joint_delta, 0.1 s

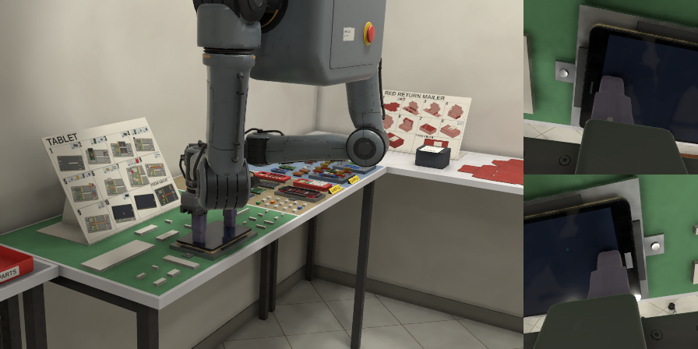R joints -17 4 -12 106 -10 -89 22, 317 -170 37, 0 0 -100, 2 -100 0, 0. L joints 0 1 -44 90 -5 -89 51, 315 -30 36, 0 0 -100, 3 -100 0, 0. Torso joints 638. Base. Camera -557 1101 583, 50 -83 -26, -85 -53 3

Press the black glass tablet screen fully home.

R497503498490501514501501 L499502498488501514501501
